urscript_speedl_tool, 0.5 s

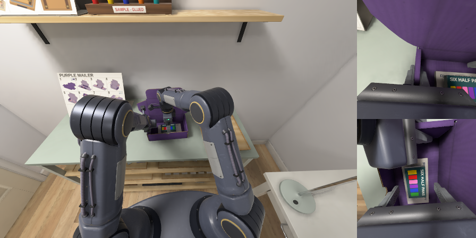R -62 571 480, 0 100 0, -11 0 99, 89. L -187 604 499, -6 81 58, 100 0 10, 9. Base. Camera 1471, 0 74 68, 100 0 0

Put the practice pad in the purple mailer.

speedl(in_tool([-0.165, -0.018, -0.100, -0.01, 0.00, 0.22]), a=5) # right
rq_move(48) # right
speedl(in_tool([0.000, 0.000, 0.000, 0.00, 0.00, 0.00]), a=5) # left
rq_move(240) # left
set_base([0.000, 0.000, 0.000])
